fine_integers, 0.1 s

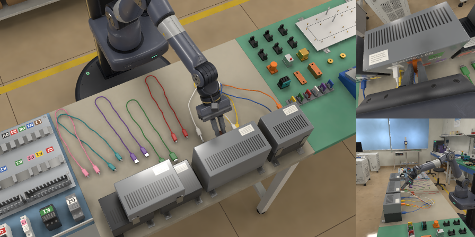R 732 81 127, 64 -1 -77, -2 -100 0, 13. Base. Camera 1267 -398 1503, -42 24 -88, 46 89 2
73228,8061,12667,29515,-261,10728,1262,0,0,0

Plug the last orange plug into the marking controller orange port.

73145,8125,12691,29538,-186,10716,0,-25,0,0
